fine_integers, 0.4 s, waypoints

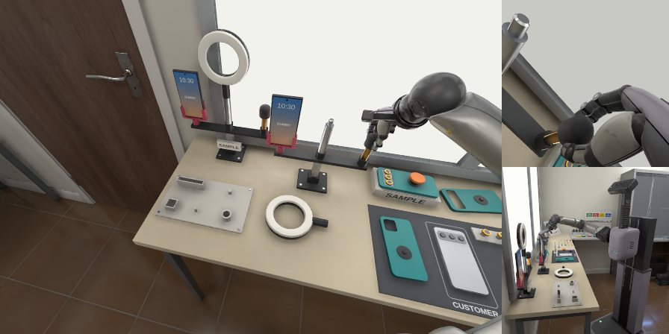R 488 -383 992, -1 1 -100, 92 -39 -1, 28, tips 12 17 104, 20 59 105, 5 57 105, -9 36 47. Base. Head -10 48. Camera 128 -16 1360, 66 -12 -74, -17 -98 0
48779,-38317,99190,-26124,-17259,17,2784,1171,1728,10439,2001,5853,10501,549,5690,10517,-883,3602,4709,0,0,0,-1749,8371

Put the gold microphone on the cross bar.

48773,-38322,99148,-26121,-17259,21,3677,1170,1388,10435,2001,6260,10499,551,6375,10512,-883,3502,5059,1,8,-1,-1722,8369
